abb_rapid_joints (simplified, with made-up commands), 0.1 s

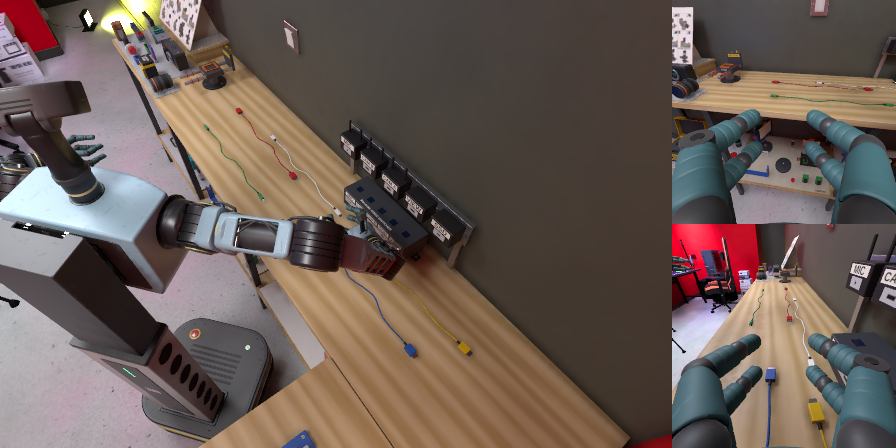R joints 26 114 -85 93 31 75 128, 330 -473 987, 67 71 -21, 73 -68 0, 44, tips 19 -29 130, 19 31 131, -19 31 131, -19 -31 131. L joints 47 119 -88 126 44 35 120, 403 364 1016, 83 -52 -21, -53 -85 0, 43, tips 19 29 131, 19 -30 131, -19 -30 131, -19 30 131. Torso joints 702. Base. Camera -351 -633 1852, 60 15 -79, 24 -97 0
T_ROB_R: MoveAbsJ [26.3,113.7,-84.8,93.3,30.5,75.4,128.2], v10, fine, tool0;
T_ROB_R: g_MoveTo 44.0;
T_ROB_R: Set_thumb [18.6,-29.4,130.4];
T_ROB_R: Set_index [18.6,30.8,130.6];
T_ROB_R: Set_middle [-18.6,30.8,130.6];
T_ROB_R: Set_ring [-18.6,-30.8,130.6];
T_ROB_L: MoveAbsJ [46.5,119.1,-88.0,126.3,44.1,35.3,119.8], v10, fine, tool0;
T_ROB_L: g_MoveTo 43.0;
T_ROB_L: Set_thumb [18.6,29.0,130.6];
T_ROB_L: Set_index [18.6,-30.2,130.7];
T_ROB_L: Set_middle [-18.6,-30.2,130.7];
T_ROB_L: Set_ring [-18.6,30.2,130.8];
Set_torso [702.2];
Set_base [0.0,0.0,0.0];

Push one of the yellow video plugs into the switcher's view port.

T_ROB_R: MoveAbsJ [26.1,110.6,-84.0,89.5,30.2,75.6,129.1], v200, fine, tool0;
T_ROB_R: g_MoveTo 22.7;
T_ROB_R: Set_thumb [18.6,-17.4,128.4];
T_ROB_R: Set_index [18.6,11.8,126.6];
T_ROB_R: Set_middle [-18.6,11.8,126.6];
T_ROB_R: Set_ring [-18.6,-11.8,126.6];
T_ROB_L: g_MoveTo 26.2;
T_ROB_L: Set_thumb [18.6,20.0,128.6];
T_ROB_L: Set_index [18.6,-14.2,127.7];
T_ROB_L: Set_middle [-18.6,-14.2,127.7];
T_ROB_L: Set_ring [-18.6,14.2,127.8];
